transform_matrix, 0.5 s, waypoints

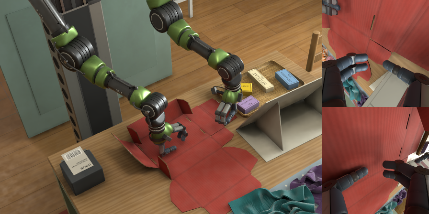R 565 54 18, 9 59 -80, -12 81 58, 29, tips 0 -24 130, 12 23 130, -12 23 131. L 612 238 46, 25 -49 -84, -25 80 -54, 30, tips 0 24 129, 12 -23 131, -12 -23 131. Base. Camera 1532 -592 1293, -63 38 -68, 57 82 -7
right matrix: -0.989 -0.117 0.089 0.565 -0.042 0.805 0.591 0.054 -0.141 0.581 -0.801 0.018; gripper: 0.029; thumb: 0.000 -0.024 0.130; index: 0.012 0.023 0.130; middle: -0.012 0.023 0.131
left matrix: -0.934 -0.254 0.249 0.612 -0.348 0.800 -0.488 0.238 -0.075 -0.543 -0.836 0.046; gripper: 0.030; thumb: 0.000 0.024 0.129; index: 0.012 -0.023 0.131; middle: -0.012 -0.023 0.131
base: 0.000 0.000 0.000

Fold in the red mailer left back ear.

right matrix: -0.989 -0.119 0.082 0.564 -0.045 0.795 0.605 0.053 -0.138 0.595 -0.792 0.007; gripper: 0.049; thumb: 0.000 -0.044 0.136; index: 0.012 0.022 0.130; middle: -0.012 0.022 0.130
left matrix: -0.907 -0.335 0.254 0.625 -0.418 0.789 -0.451 0.234 -0.049 -0.515 -0.856 0.008; thumb: 0.000 0.024 0.130
